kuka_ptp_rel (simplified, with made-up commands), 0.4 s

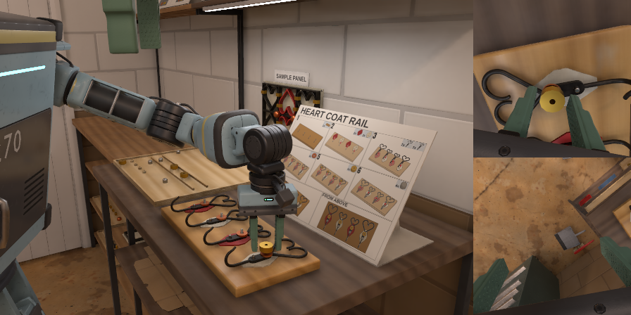R joints 147 57 -101 98 -60 113 -135, 380 -335 458, 0 0 -100, 0 100 0, 110. L joints 77 4 -69 62 60 -94 145, 532 18 55, -1 0 -100, -100 -4 1, 37. Torso joints 502. Base. Camera 453 -714 457, 3 96 -29, 100 -4 -2

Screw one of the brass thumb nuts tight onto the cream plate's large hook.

R: PTP_REL {A1 -0.25, A2 -0.05, A3 -0.11, A4 -0.05, A5 -0.08, A6 -0.13, A7 -0.08}
L: PTP_REL {A1 0.25, A2 -0.04, A3 -0.90, A4 -0.33, A5 0.45, A6 0.35, A7 1.02}
L: GRIP(18.8)
